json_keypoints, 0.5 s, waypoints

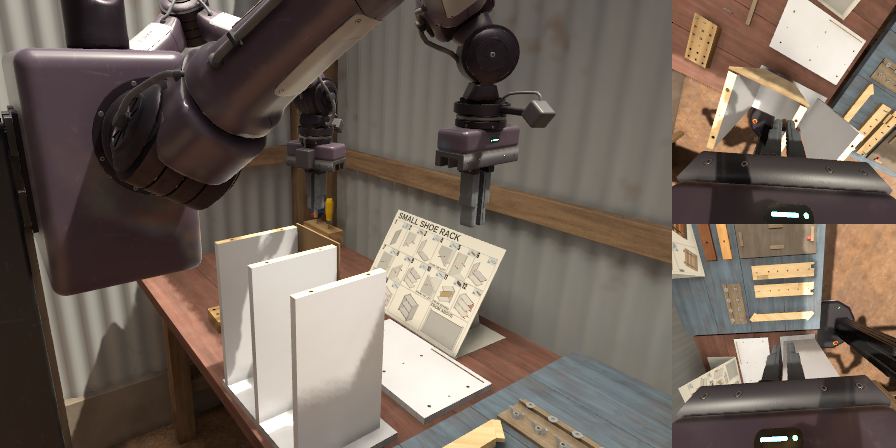R 449 -276 511, 1 -1 -100, -100 -3 -1, 7. L 441 111 441, 0 1 -100, 38 -92 -1, 6. Base. Camera -73 -705 711, 54 78 -31, 82 -57 1
{"right": {"points": [448.5, -275.2, 631.2, 463.1, -275.6, 511.3, 435.7, -276.3, 511.1]}, "left": {"points": [440.8, 109.9, 561.1, 446.2, 98.8, 441.0, 436.3, 123.0, 441.2]}, "base": [0.0, 0.0, 0.000]}

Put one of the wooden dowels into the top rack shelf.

{"right": {"points": [448.1, -276.5, 630.8, 463.4, -276.8, 510.9, 434.7, -277.6, 510.7]}, "left": {"points": [432.7, -71.8, 546.8, 433.4, -82.0, 426.8, 432.7, -62.0, 426.8]}, "base": [-0.2, 0.0, 0.000]}
